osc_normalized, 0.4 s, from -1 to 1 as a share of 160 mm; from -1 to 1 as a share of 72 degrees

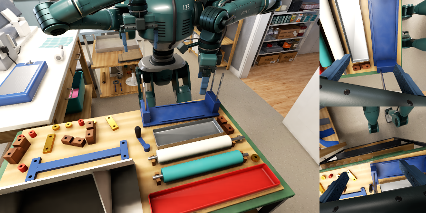R 254 -174 275, 0 0 -100, 0 100 0, 110. L 465 8 207, -1 0 -100, -93 36 1, 95. Base. Camera 934 -265 548, -73 18 -66, 25 97 -1

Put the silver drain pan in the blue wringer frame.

[0.000, 0.000, 0.000, 0.000, 0.000, 0.000, -1.00, 0.358, -0.324, -0.300, 0.006, 0.002, 0.249, -0.73, 0.000, 0.000, 0.000]
